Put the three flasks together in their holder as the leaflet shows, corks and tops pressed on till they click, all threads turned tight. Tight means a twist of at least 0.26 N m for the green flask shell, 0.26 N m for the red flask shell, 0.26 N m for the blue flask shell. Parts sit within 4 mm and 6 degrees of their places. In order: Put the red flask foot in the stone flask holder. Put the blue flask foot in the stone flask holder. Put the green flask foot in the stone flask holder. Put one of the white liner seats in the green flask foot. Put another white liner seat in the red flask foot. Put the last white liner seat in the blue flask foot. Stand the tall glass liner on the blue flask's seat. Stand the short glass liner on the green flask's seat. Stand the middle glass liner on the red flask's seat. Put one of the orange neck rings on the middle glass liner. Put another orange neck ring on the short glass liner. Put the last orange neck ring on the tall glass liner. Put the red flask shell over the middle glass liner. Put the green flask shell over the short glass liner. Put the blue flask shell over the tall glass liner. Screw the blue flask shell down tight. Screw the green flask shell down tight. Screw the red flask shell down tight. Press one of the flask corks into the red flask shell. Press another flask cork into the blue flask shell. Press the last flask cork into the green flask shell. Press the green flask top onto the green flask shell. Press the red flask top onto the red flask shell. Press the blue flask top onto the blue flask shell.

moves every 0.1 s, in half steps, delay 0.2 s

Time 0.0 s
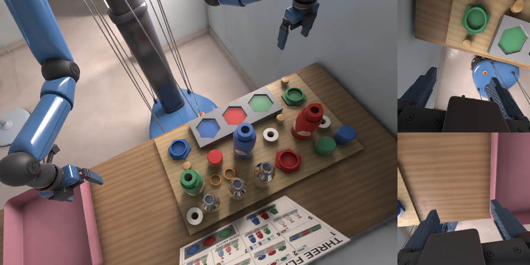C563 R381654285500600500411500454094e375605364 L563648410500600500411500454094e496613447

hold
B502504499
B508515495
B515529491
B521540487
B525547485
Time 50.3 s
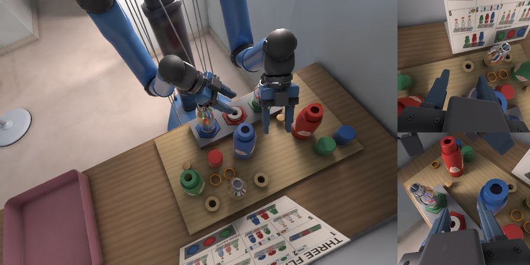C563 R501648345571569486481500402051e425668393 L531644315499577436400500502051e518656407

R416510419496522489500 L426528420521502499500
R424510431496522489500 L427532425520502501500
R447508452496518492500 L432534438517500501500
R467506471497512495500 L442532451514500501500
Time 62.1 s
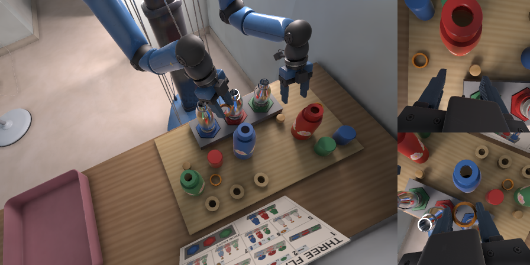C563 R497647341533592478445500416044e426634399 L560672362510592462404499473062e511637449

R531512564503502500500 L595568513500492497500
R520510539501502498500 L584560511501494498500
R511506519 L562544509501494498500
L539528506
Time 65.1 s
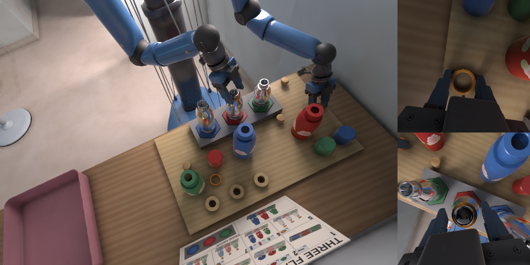C563 R507658363532592478443500418062e422636408 L592701366514592463407500464044e525634440

R497452487500526500500 L472456503
R494448469498544499500 L454440506
R491456438495558496500 L434426508500502500500
R489470409494566498500 L423416510
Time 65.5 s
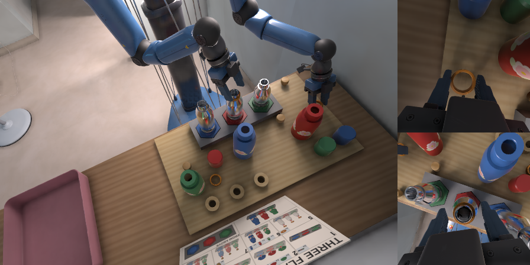C563 R507651362530592475436500423057e425635406 L589695367514592463407500464044e522634442

R485482388494566498500 L418412509502502501500
R481486377496566499500 L420412507
R478484374497564500500 L418412509
R476480377500564500500 L417414510
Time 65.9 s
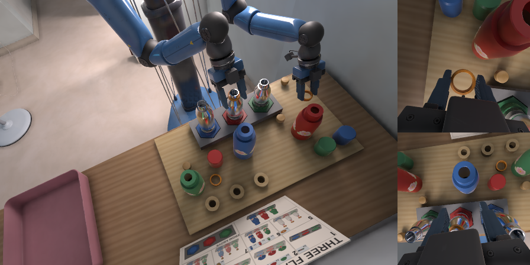C563 R505644347519591462411500455057e434632400 L575679368514592463406500465044e513637449

R471476384503564500500 L412422514500502500500
R464472389506566499500 L406436514500504500500
R458478402508566496500 L408464515
R454492420511566496500 L415490516500502503500
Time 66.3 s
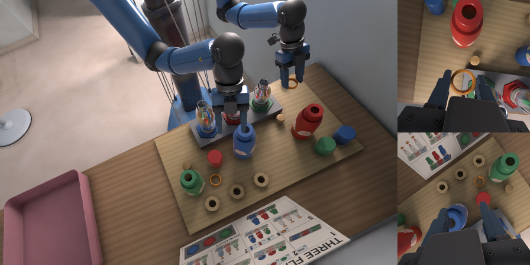C563 R499640317496591458400500509057e445623385 L555658371514592463406501465044e508637454

R454520442512558494500 L436504512500502503500
R458548463508552493500 L458510507
R464582481505542494500 L479508504
R468606495505534494500
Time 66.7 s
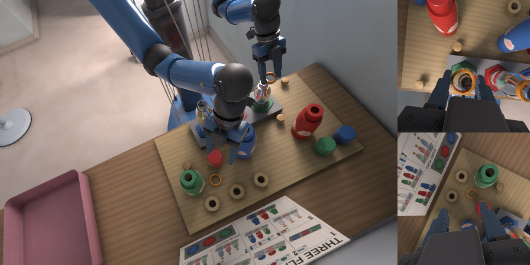C563 R489639299481594471417500555057e449612370 L538654374513592463406500467044e504637462

R476618501504526495500
R485622503503520497500
R489622504501514498500
R492618504500512497500
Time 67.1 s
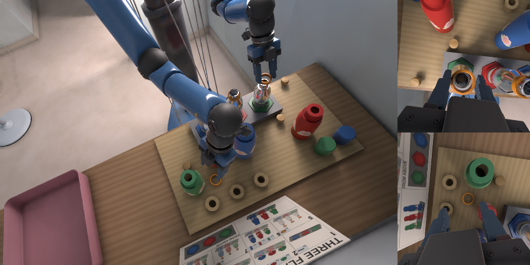C563 R482661296478596481435500576057e445614368 L535655375513592463406500467044e503637463

R496602505500508497500
R500584503500504497500
R502558501498502499500
R500534500498502499500
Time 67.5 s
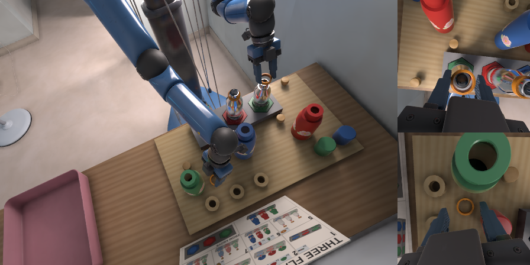C563 R480686297477596484443499582057e445614367 L535655375513592463406500467044e503637463

R500516500
hold
hold
hold
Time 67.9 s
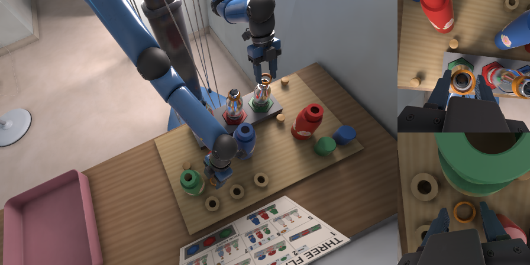C563 R480695297477596484444500583057e447610365 L535655375513592463406500467044e503637463

R500486500502498501496
R503468497502496501500
R513442484500490500500
R521420468500480500500
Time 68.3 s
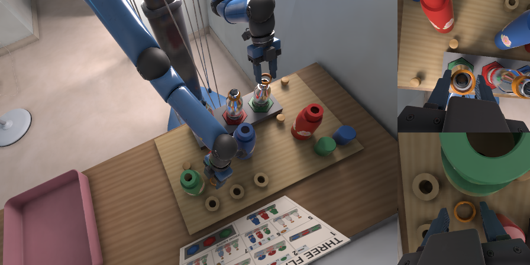C563 R480694297477596484444500583057e447611365 L535655375513592463406500467044e503637463

R531420445500468500500
R537438429500458500500
R528474443500452500500
R513508472500450500500
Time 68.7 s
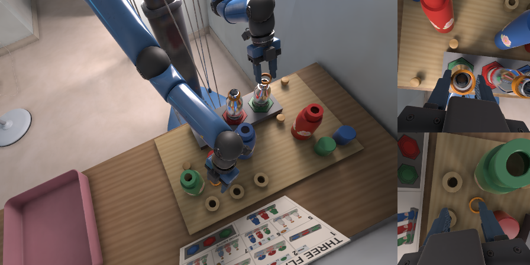C563 R486678288481596480429500570053e448608363 L535655375513592463406500467044e503637463

R490538515500452500500
R475554550500458500500
R469564567500466500500
R471564564498472499500
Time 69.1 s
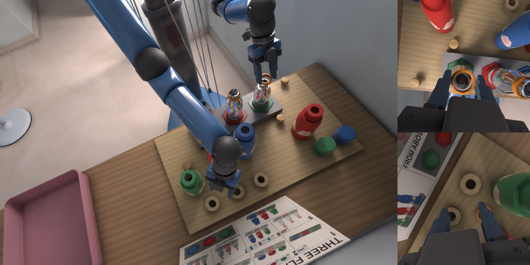C563 R488680283488596476410500544053e448607361 L535655374513592463406500467044e503637463

R482554545500482500500
R492540522500490500500
R499520507
R497508503500498500500
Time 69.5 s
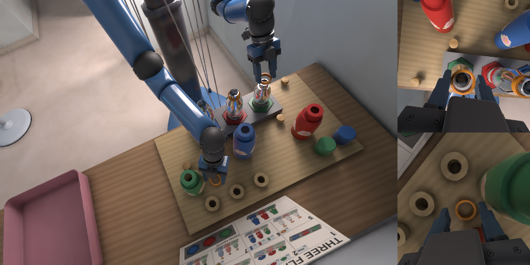C563 R482694296494596473403500523053e438621374 L535655375513592463406500467044e503637463

hold
hold
R500498500
hold
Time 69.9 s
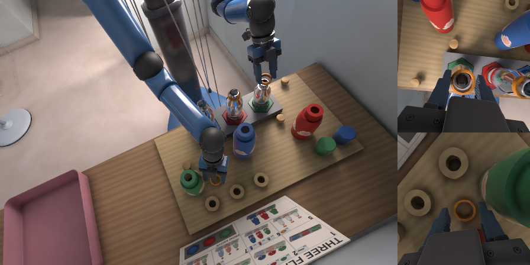C563 R482696297494596473402500521053e437622375 L535655375513592463406500467044e503637463

R501504498 L500506500
R501510498 L500516503
R500516500 L499524504
R499520502 L497528503
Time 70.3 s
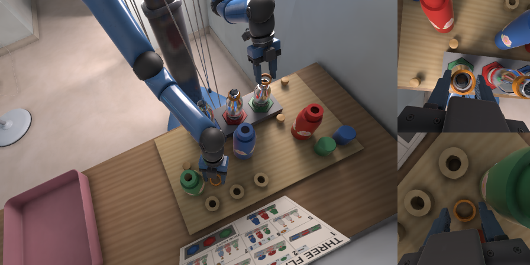C563 R482696297494596473402500521053e437622375 L535656375513592463406500467044e503637464

R499518502 L499526502
R499514502 L500522500
R500508500 L500518500
L499512502
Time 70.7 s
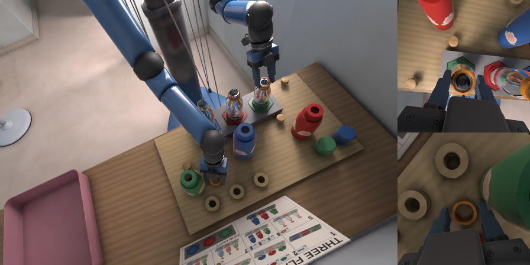C563 R482700297494596473402500521053e438621374 L535662375513592463406500467044e502637467

R500500500
hold
hold
R500500500500500500488 L500500500500500500518
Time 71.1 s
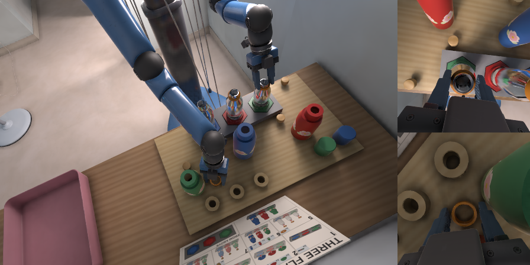C563 R482701297494596473402500521053e439621373 L535664375513592463406500467044e502637468

hold
hold
hold
hold
L500500500
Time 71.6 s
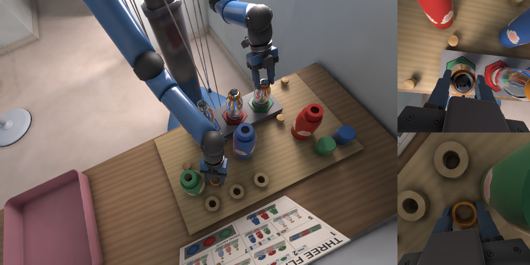C563 R482701297494596473402500521044e439620373 L535664375513592463406500467044e502637468

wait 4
R500494500 L500496500
R500482500e501480498 L500482500e500482500
R500466500e503460497 L500464500e499464502
R500452500e501454498 L500452500e500456500
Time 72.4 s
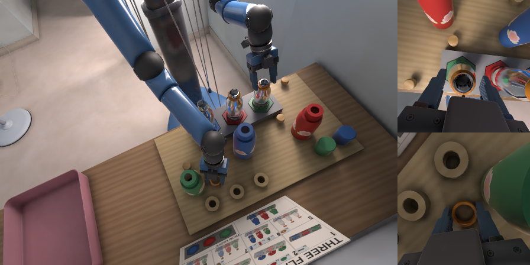C563 R482701297494596473402500521044e438621373 L535664375513592463406500467062e502637468

R500448503e499460502 L499450502e501458498
R500450503e499460502 L500450500e501458498
R499456502e500458500 L500456500e500458500
R500470500e504454495 L500470500e498458506
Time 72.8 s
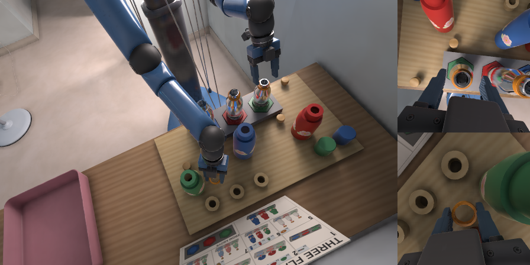C563 R482693297494596473402500521044e438612373 L535656375513592463406500467062e502628467

R500486500e504470495 L500486500e498474506
hold
hold
hold
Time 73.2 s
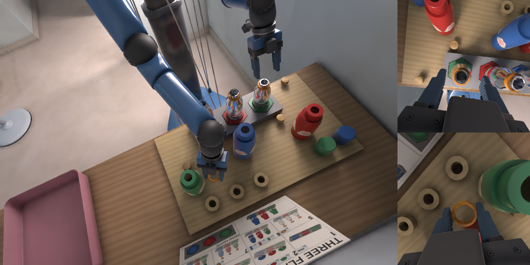C563 R482684297494596473402500521044e439603373 L535648375513592463406500467062e502620468

hold
R502484507500496500500 L514496486498498499508
R505466517500488500500 L531498468496496499500
R511446534500482500500 L552506445494494498500
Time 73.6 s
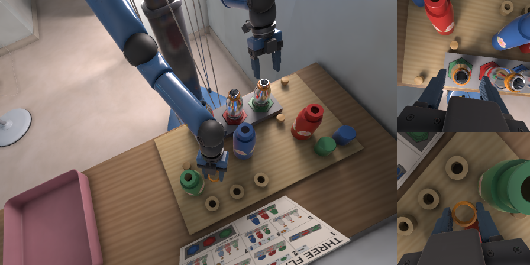C563 R482685297494596473402500521044e439604373 L535648375513592463406500467062e502620468

R514428553500480500500 L573516425493492497500
R514414568502476501500 L588522414489490494500
R513404580502472501500 L594526412485488493500
R508400586502470501500 L595526420479486491500
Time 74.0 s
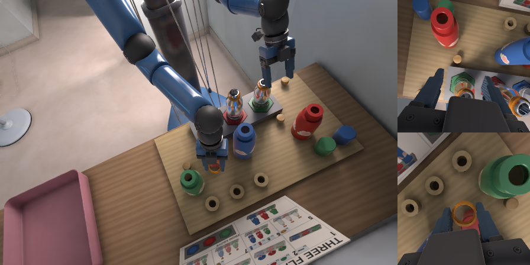C563 R484673304498596472400501510044e434610382 L546649364516590460407500463070e506620457

R498404591502468501500 L588522432476484488500
R488414598502464501500 L565516452480488489500
R477428605500460500500 L540508470486492491500
R470456604500456500500 L517502485
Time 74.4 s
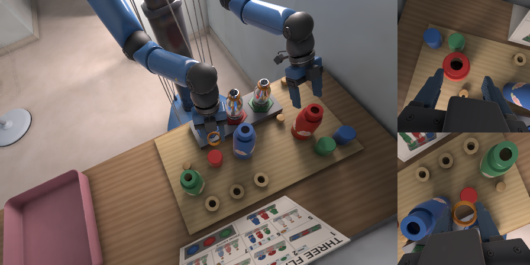C563 R486652322504596473401500487044e428615393 L566655346525583450411499454070e513619444

R466484599502456501500 L504500495
R475502572502464501500
R486510543502474501500
R495508519502486501500
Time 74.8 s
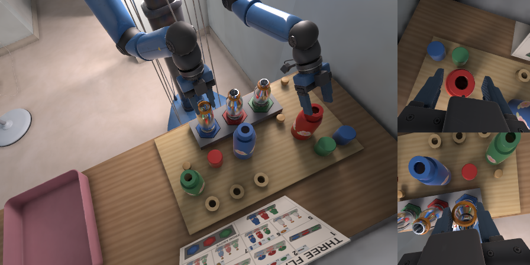C563 R480642345512596475410500457044e417619406 L571656342530579446413500451070e514619442

R501504506
hold
R500500500
R499502502 L499500502
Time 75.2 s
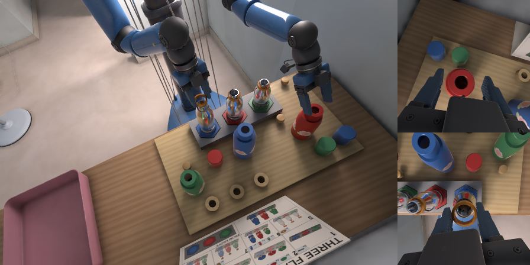C563 R478643350515596477416500446044e413620410 L571657342530579446413500451070e514619442

R499510502 L499508502
R500520500498500499500 L499516504
R501526498 L500524503
R500528500 L500528500
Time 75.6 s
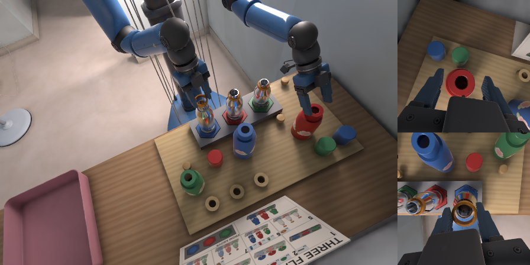C563 R478644350515596477416500446044e413620410 L571657342530579446413500451070e514619442

R500526500 L500528500
R500522500 L500526500
R500512500 L500518500
R499506502 L500512500
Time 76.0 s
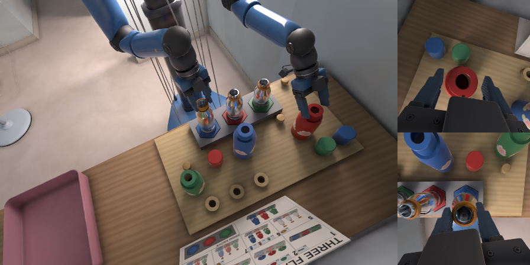C563 R478650350515596477416500446044e411620412 L571663342530579446413500451070e514619443

hold
hold
hold
R500500500500500500518 L500500500500500500477
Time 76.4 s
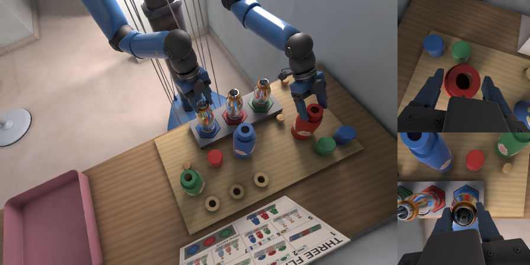C563 R478652350515596477416500446044e410620412 L571666342530579446413500451070e514619443

hold
hold
hold
hold
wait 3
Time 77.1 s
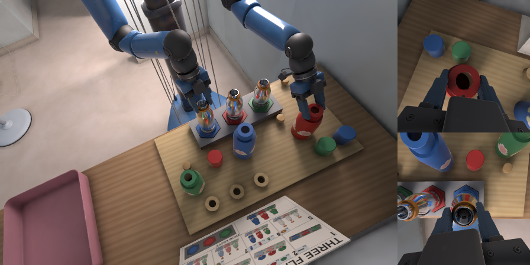C563 R478652350515596477416500446044e410620412 L571667342530579446413500451053e514619443

R500500500
hold
R500492500 L497492500
R500478500 L496478502
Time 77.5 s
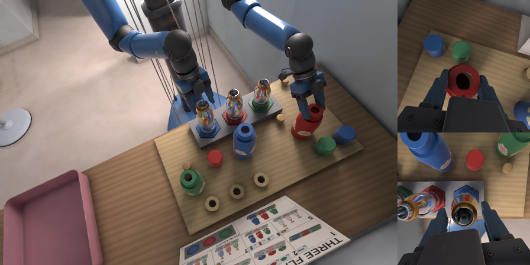C563 R478652350515596477416500446062e410620412 L571667342530579446413500451052e514619443

R502466491500496500508 L483460505
R505460478498486499500 L465444508
R504466454497476497500 L449430513
R498478426495466496500 L436418515
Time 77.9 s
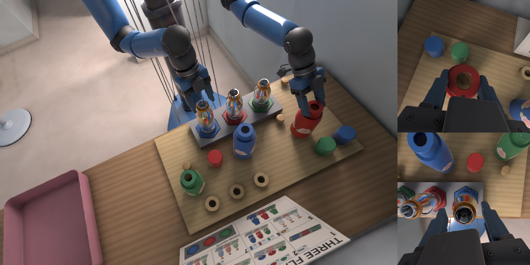C563 R478647349516596477417500444062e411620411 L569660343530579446413500451052e513619444

R489496406495462496500 L426410515
R479516396495462496500 L422408517
R469534395495462496500 L422410517
R465544397495464496500 L420412520
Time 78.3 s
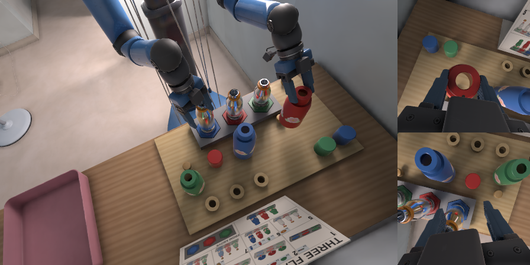C563 R478643335523595479432500427070e416619403 L556645346530579446413500451052e509620448

R464548401497468495500 L416416522
R463550406497470495500 L414420523
R462548413497472497500 L409428527
R466546421497476497500 L401442533500498500500
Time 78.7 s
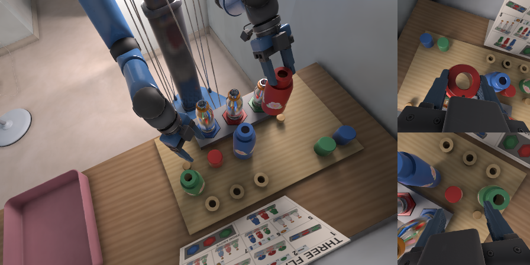C563 R470654309533593485456501410070e418617391 L536623351530579446413500451052e507620449

R474536440498480496500 L401464536
R483524463497482497500 L407488538
R493512484498488499500 L427504536
R498504496 L453510526
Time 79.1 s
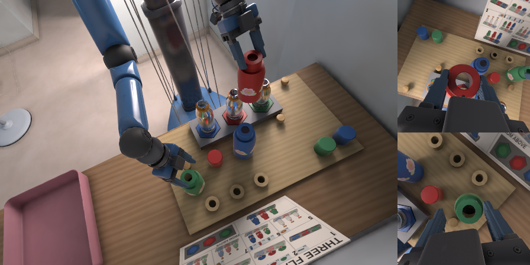C563 R463662294538592490473501404070e418612378 L516613358531579447414500450052e505620448

L475508515
hold
hold
L498500499
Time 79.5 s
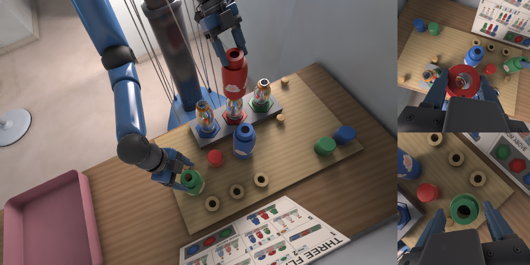C563 R462663293538592491477500403070e418610375 L507614363531579447414500450052e504620452

hold
R500504503 L499510502
R501512506 L500528500
R501522506 L500546500
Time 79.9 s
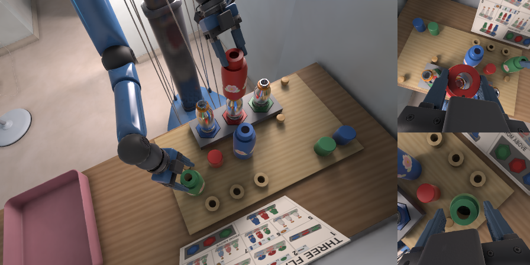C563 R463664293538592491477500403070e418610375 L506615363531579447414500450052e504620452

R502528501 L502560501
R500528500 L502570501
R498526499 L500572500
R500522500 L499570502
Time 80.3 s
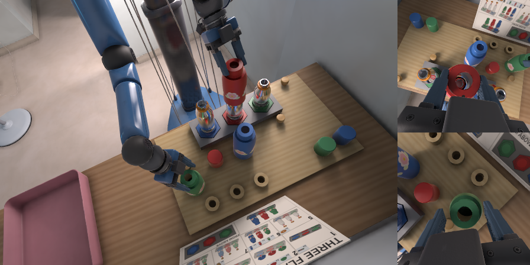C563 R463668293538592491477500403070e418611375 L506624363531579447414500450052e506620459

R500516500 L499568502
R499510502 L499564502
L499558502
R500500500 L500550503
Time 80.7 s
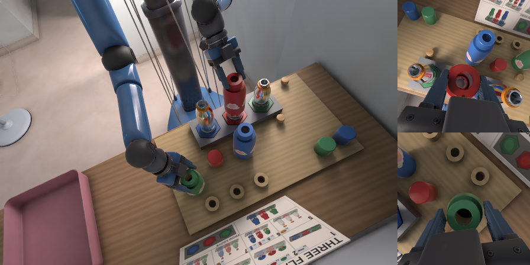C563 R463673293538592491477500403070e418610375 L506640363531579447414500450052e508620467

L500542500
L500534500
L499526502
L499518502
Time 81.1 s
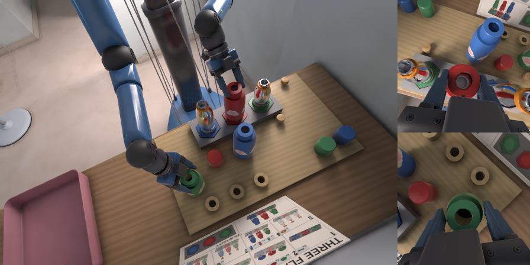C563 R463674293538592491477500403070e418610375 L506652363531579447414500450052e509620470

L500510500
L500506500
hold
hold
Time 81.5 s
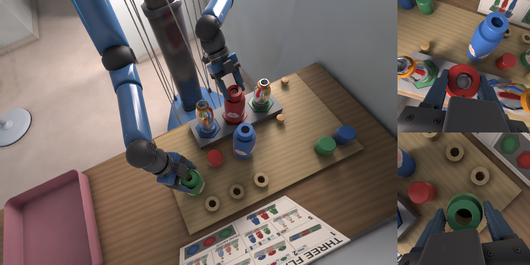C563 R463674293538592491477500403070e418610375 L506656363531579447414500450052e509619470

hold
hold
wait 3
R500500497500498500477 L500504500500512500500
L498504499500524500500
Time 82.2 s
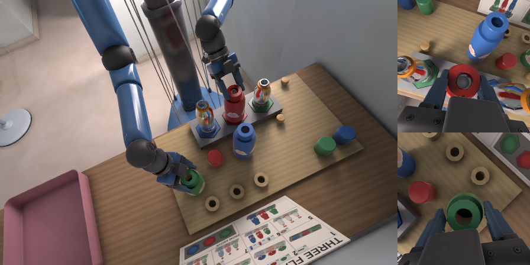C563 R463674293538592491477500403070e418610375 L506656363531579447414500450052e509619470

L498504499500538500500
L497504500500552500500
L497506500500562500500
L496506499501566498500
